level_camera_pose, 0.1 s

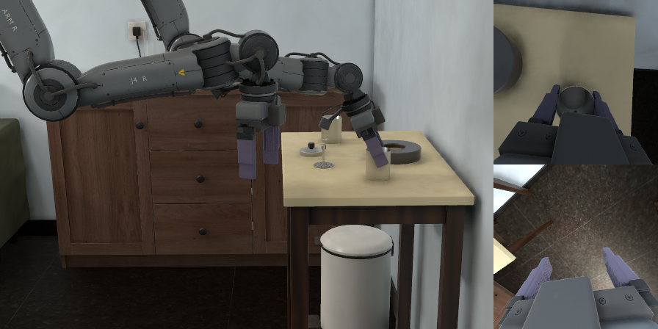R 16 369 1281, 0 100 0, -42 0 -91, 94. L 308 465 1653, 42 91 -7, -17 0 -99, 57. Base. Camera 517, -1 28 96, 100 2 0
R504592570500600500458500409094 L577616663542591493483500401057 B500500500

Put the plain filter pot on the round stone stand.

L577612664542591493483500401045
